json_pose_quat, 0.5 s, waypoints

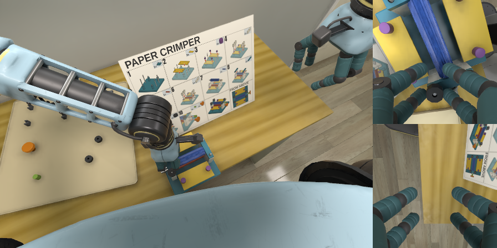R 323 -342 305, 0 0 -100, 97 24 0, 40, tips 19 -28 131, 19 28 131, -19 28 131, -19 -28 132. L 273 -5 99, -1 -8 -100, -98 18 0, 17, tips 19 16 131, 19 -16 131, -19 -18 132, -19 18 132. Base. Head -13 63. Camera 114 -16 601, 44 -10 -89, -22 -98 0
{"right": {"position": [0.323, -0.342, 0.305], "rotation": [0.000, 0.616, 0.788, -0.001], "gripper": 0.040, "thumb": [0.019, -0.028, 0.131], "index": [0.019, 0.028, 0.131], "middle": [-0.019, 0.028, 0.131], "ring": [-0.019, -0.028, 0.132]}, "left": {"position": [0.273, -0.005, 0.099], "rotation": [0.031, 0.639, -0.768, 0.027], "gripper": 0.017, "thumb": [0.019, 0.016, 0.131], "index": [0.019, -0.016, 0.131], "middle": [-0.019, -0.018, 0.132], "ring": [-0.019, 0.018, 0.132]}, "base": [0.000, 0.000, 0.000], "head": [-0.221, 1.101]}

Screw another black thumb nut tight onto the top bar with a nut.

{"right": {"position": [0.323, -0.343, 0.305]}, "left": {"position": [0.284, -0.004, 0.100], "rotation": [0.022, 0.845, -0.533, 0.033], "gripper": 0.029, "thumb": [0.019, 0.022, 0.131], "index": [0.019, -0.022, 0.131], "middle": [-0.019, -0.023, 0.130], "ring": [-0.019, 0.023, 0.130]}}
